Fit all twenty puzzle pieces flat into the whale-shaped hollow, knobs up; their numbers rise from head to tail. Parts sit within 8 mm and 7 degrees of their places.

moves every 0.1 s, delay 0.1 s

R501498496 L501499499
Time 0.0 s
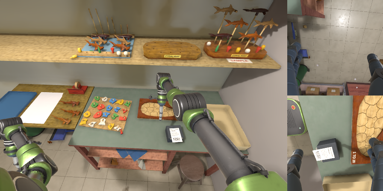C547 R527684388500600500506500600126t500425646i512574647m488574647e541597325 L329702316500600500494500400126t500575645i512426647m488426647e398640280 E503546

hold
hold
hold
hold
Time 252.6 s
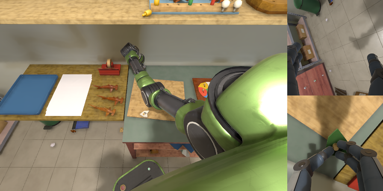C557 R489678423500600500419500441003t500489646i512512647m488507646e510626334 L366705193457579543568560458126t500575645i512426647m488426647e455658216 E468556

hold
hold
hold
hold
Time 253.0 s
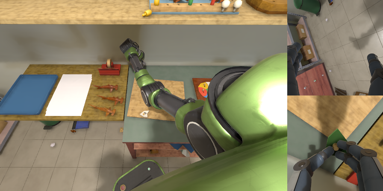C557 R489674423500600500419500441003t500489646i512512647m488507646e510626334 L366705193457579543568560458126t500575645i512426647m488426647e455658216 E468556

hold
B497495500
B492486500
B485475500
B479466499
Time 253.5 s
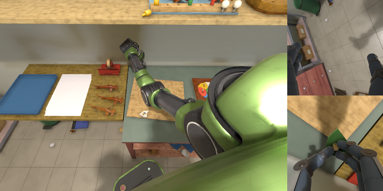C557 R491674423501600500419501441003t500489646i512512647m488507646e513626334 L368706193457580543568559458126t500575645i512426647m488426647e457658216 E468556

B474458499
B470451499
B467446500
R500499500 B464443500
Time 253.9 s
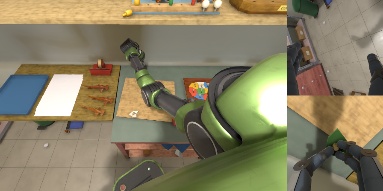C557 R490674423500600500419500442003t500489646i512512647m488507646e510626334 L367705193457579543568560458126t500575645i512426647m488426647e455658216 E468556

B463442500
B464442499
B465444499
B468448499
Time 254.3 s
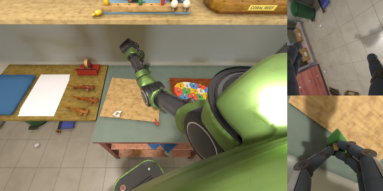C557 R489674423500600500419500441003t500489646i512512647m488507646e513626335 L366705193457579543568560458126t500575645i512426647m488426647e458658216 E468556

B471453500
B476460500
B481469500
B487479499
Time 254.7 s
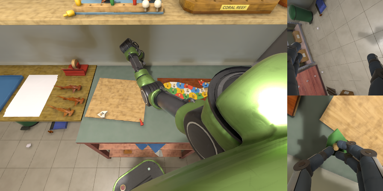C557 R488674424500600500419500441003t500489646i512512647m488507646e508626334 L365705193456579543568560458126t500575645i512426647m488426647e453658216 E468556

B493489500
hold
hold
hold
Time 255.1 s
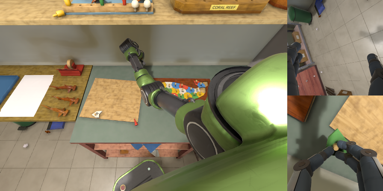C557 R489674423500600500419500441003t500489646i512512647m488507646e510626335 L366705193457579543568560458126t500575645i512426647m488426647e454658216 E468556

hold
hold
hold
hold
